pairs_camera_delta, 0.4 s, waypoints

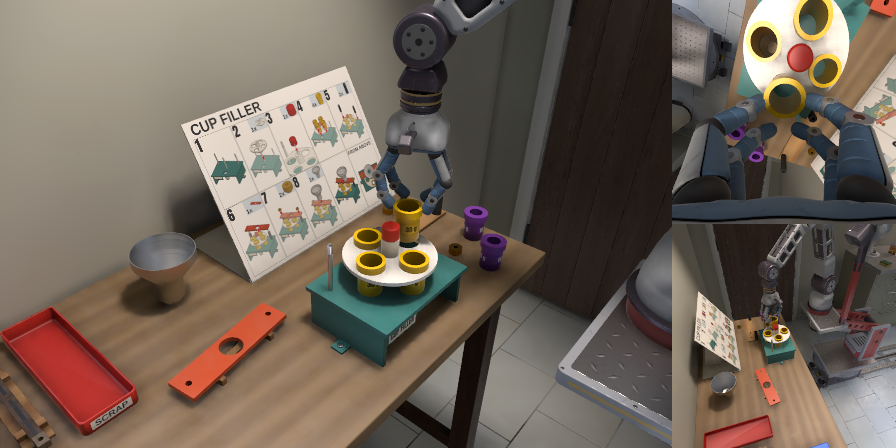R 121 -41 915, 0 85 52, -95 -17 27, 40, tips 18 -27 147, 18 29 147, -18 16 144, -18 -17 144. Base. Camera 657, -1 -84 -55

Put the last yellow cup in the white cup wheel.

position x=+3 y=+10 z=+8 rotation rx=+0.0 ry=-0.3 rz=+0.4 grip=-15 thumb thumb_x=+0 thumb_y=+6 thumb_z=-1 index index_x=+1 index_y=-10 index_z=-2 middle middle_x=+0 middle_y=+3 middle_z=+1 ring ring_x=+0 ring_y=-3 ring_z=+1
